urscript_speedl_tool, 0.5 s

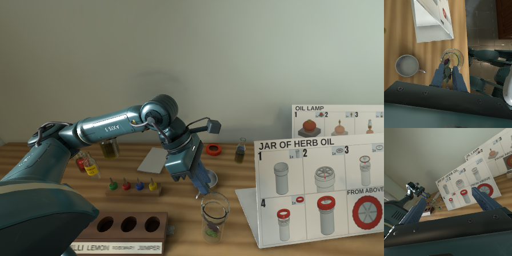R 503 190 -39, -39 7 92, 86 39 34, 110. L 31 303 246, 46 88 -12, -25 0 -97, 21. Base. Head 30 30. Camera 499, 0 50 87, 100 0 0

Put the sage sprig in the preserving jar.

speedl(in_tool([0.000, 0.000, 0.000, 0.00, 0.00, 0.00]), a=5) # right
rq_move(0) # right
speedl(in_tool([0.011, 0.018, 0.007, -0.04, -0.01, 0.07]), a=5) # left
rq_move(213) # left
set_base([0.000, 0.000, 0.000])
set_head([0.00, 0.00])
